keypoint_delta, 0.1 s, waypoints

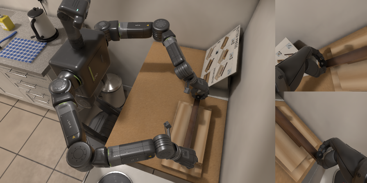R 155 898 252, 0 100 0, 100 0 -9, 23, tips 14 29 124, 24 67 125, 6 67 125, -10 43 56, -22 42 51. L 279 898 592, 0 100 1, -99 0 12, 23, tips 16 -28 124, 24 -67 125, 7 -65 125, -10 -43 56, -22 -42 51. Base. Camera 1045, -5 81 58, 100 6 0

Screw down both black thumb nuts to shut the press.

R500500501516500509480500490t503518494i499490497m500491497r501499501l501498502 L500499500517500508482500488t501480494i499510498m500507497r500501500l501501501 B500500500
